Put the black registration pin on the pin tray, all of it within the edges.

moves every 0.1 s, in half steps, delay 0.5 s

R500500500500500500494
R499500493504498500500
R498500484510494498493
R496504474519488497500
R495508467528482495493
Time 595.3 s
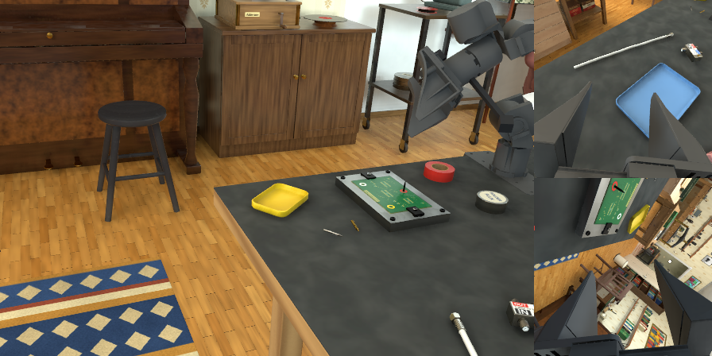C525 R572570473415543470496437423075 L610573310420547538549515586075

R493512462533478495500
R493514462534476493494
R494518465534476491500
R494522465534476493493
R496522463534476493500
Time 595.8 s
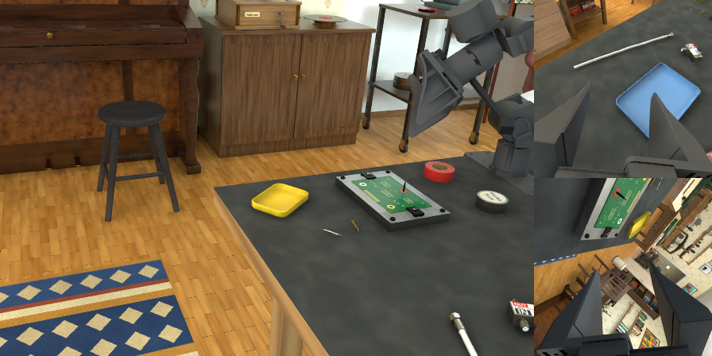C525 R571571470417546470498443418056 L610573310420547538549515586075

R496524463534476493494
R496524463535474494500
R495528465536476492494
R496526470532478492500
R498526475527480492500
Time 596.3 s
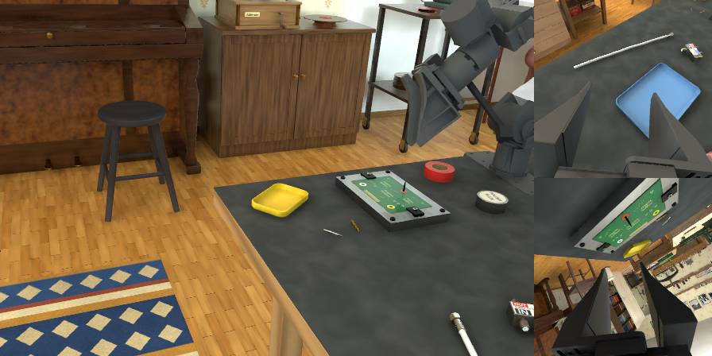C525 R568574461424558470511466407043 L610573310420547538549515586075

R501524483523484492500
R501520492520488494500
R503514499
R502508501
R504504502503498499500
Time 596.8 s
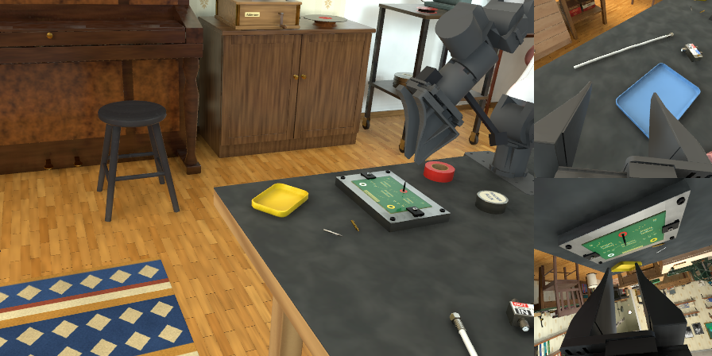C525 R566579453432568474527490404031 L610573310420547538549515586075

hold
R502502501
R498506495501498503500
R492512488497496507494
R489522484495496511500
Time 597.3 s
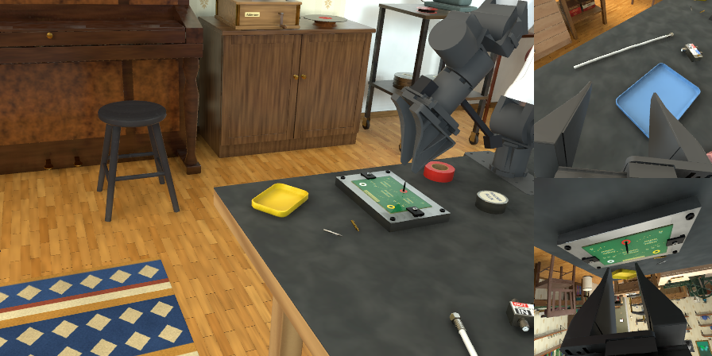C525 R566583451436573477533499406031 L610573310420547538549515586075

R490532487495494511493
R495530491496496509500
R495522496
R496514498
hold
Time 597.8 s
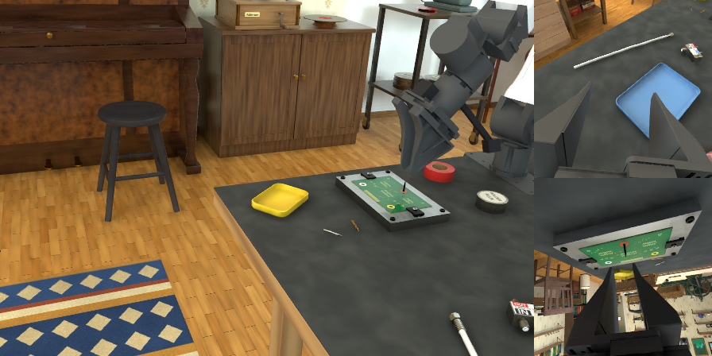C525 R565585449433570475535500406025 L610573310420547538549515586075

hold
R500502500500498500482
hold
hold
R500500500
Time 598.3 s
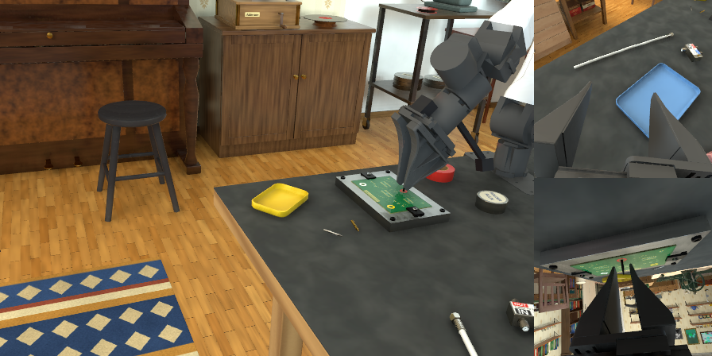C525 R564590448431567472537499407018 L610573310420547538549515586075

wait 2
R500496500
R498490499
R498480499
R498470499
R496460498497504497500
R490458498492508492500
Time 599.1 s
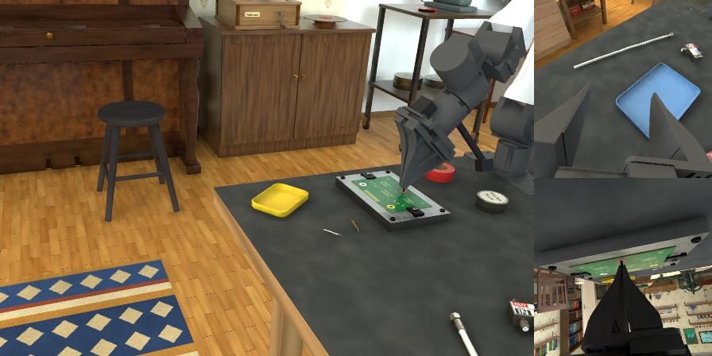C525 R564590448431567472537499407002 L610573310420547538549515586075

R479458498484514487500
R468464499478518480500
R456470496476522474500
R448476495474524474500
R445482496474524474500
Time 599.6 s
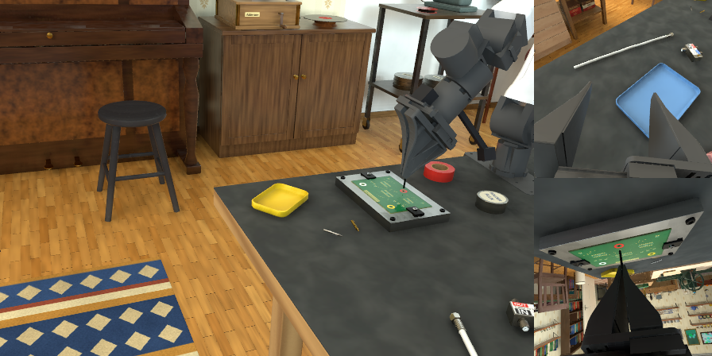C525 R563583448432568472535497406002 L610573310420547538549515586075

R444488498473524471500
R445492496475524472500
R445496491475524472500
R445498491475524472500
R442500492473524471500
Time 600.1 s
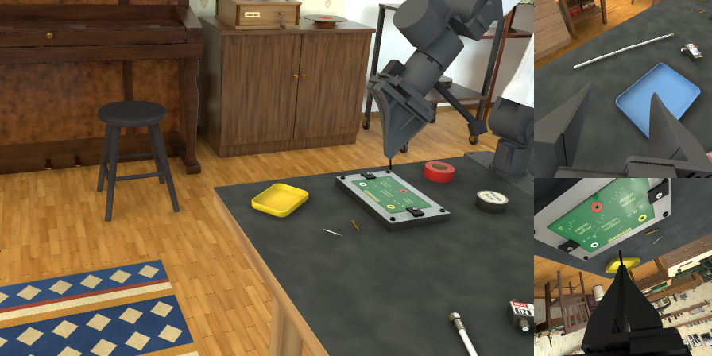C525 R554576447439573469519476405002 L610573310420547538549515586075

R444502493473524473500
R444504493473524473500
R446506494475524472500
R443508495475524472500
R441510494475524472500
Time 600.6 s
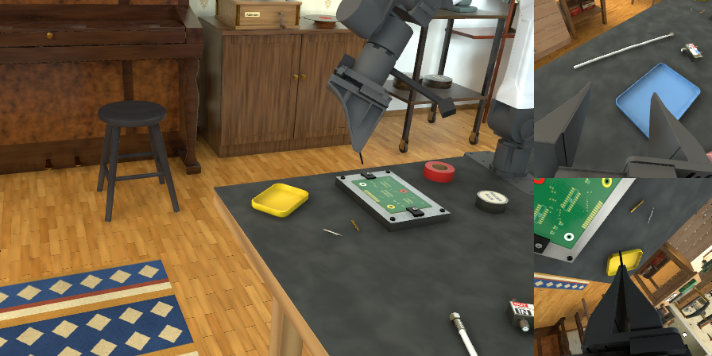C525 R540574445449578464494455411002 L610573310420547538549515586075

R443512495473524473500
R443516495473524473500
R450522496474524474500
R459524495478520475500
R472522494483516479500
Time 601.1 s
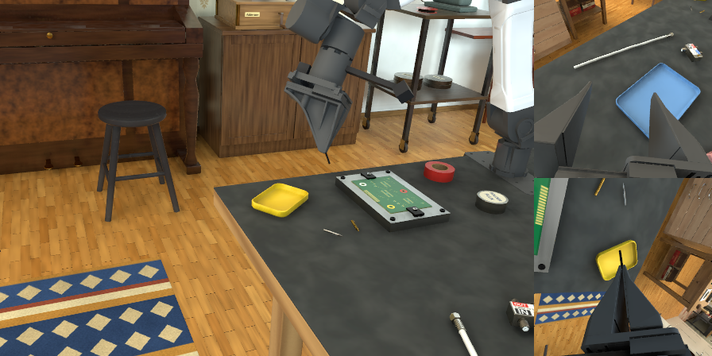C525 R526576444458580456467442426002 L610573310420547538549515586075

R485514495
R494508498496504494500
hold
hold
R503512503499500502500
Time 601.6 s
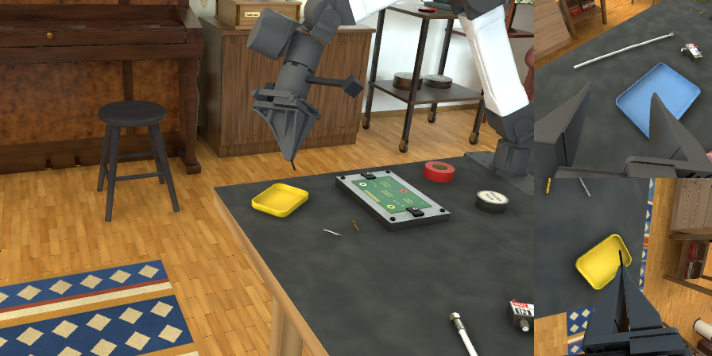C525 R514580443465577447443438446002 L610573310420547538549515586075

R503524508498498504500
R504538511499498506500
R502542510500496509500
R504546506
R502542501500498504500
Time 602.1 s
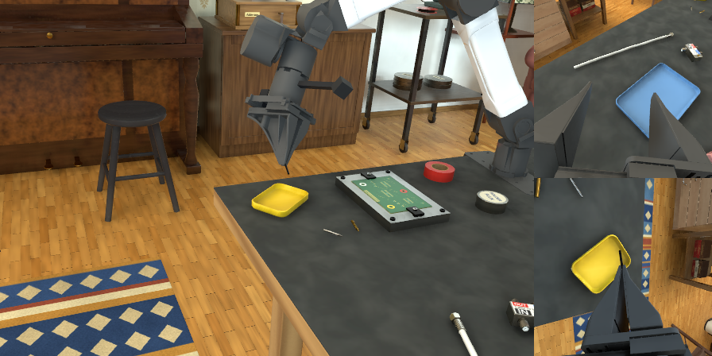C525 R513581442466577446440438450002 L610573310420547538549515586075

R501534498
R500524500
R500514500
hold
hold
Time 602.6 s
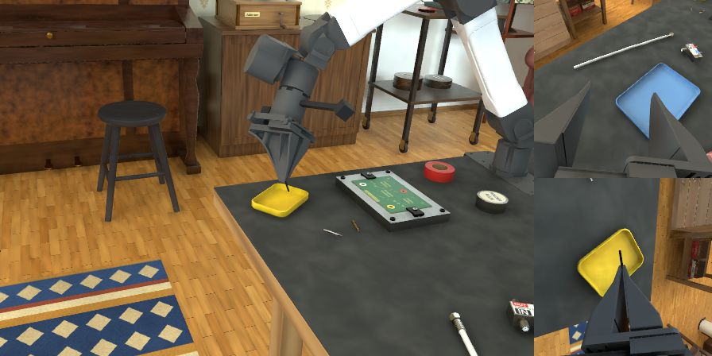C525 R514591444464576445443436448002 L610573310420547538549515586075

hold
R499502502499500502512
hold
hold
hold
R500494500
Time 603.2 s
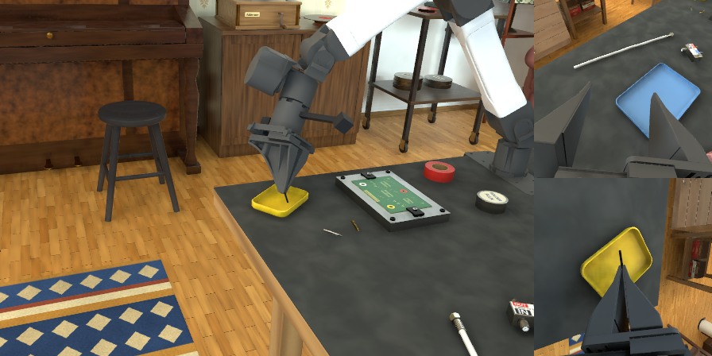C525 R514595444463575445444435448002 L610573310420547538549515586075

R502482505
R506462511500500500516
R510442517
R514422523500500500540
R518408529500500500525
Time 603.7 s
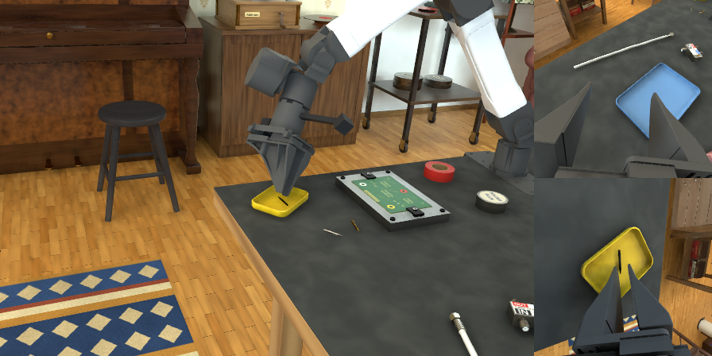C525 R514595444463575445444435449014 L610573310420547538549515586075

R520412528500498500523
R518424523
R513448514
R506472507
hold
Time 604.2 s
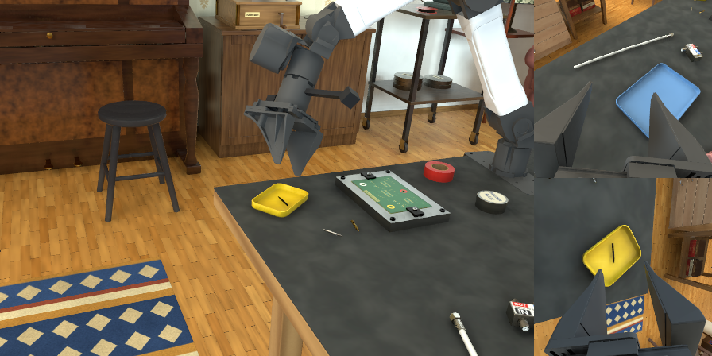C525 R516583448463575446444435449055 L610573310420547538549515586075

hold
hold
hold
hold
hold
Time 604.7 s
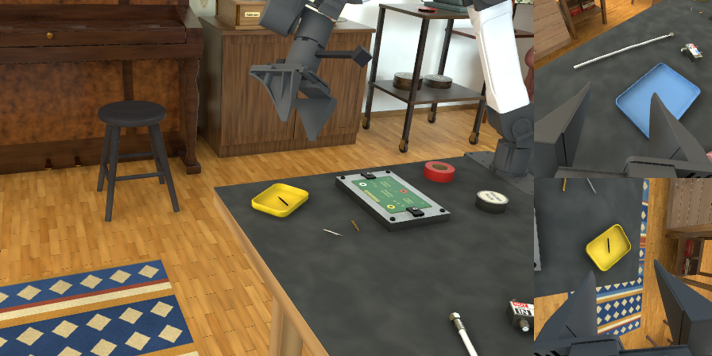C525 R519570452464575445444435448075 L610573310420547538549515586075

hold
hold
hold
hold
hold
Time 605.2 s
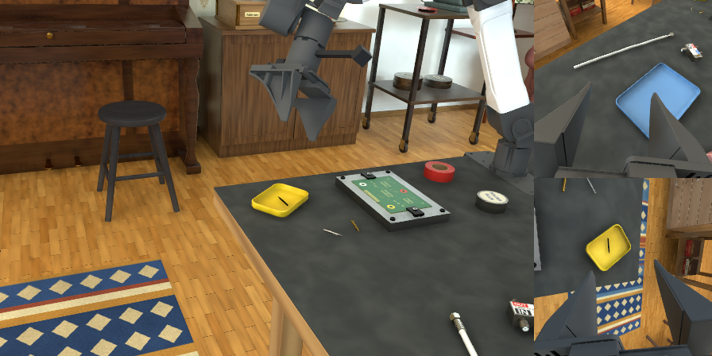C525 R519570452463575445444435448075 L610573310420547538549515586075

hold
hold
hold
hold
hold
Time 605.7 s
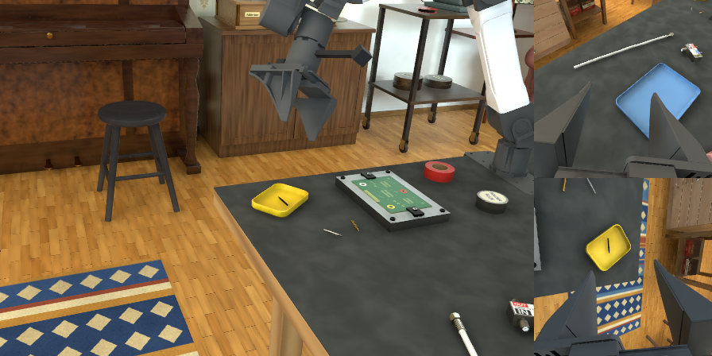C525 R519570452463575445444435448075 L610573310420547538549515586075

done
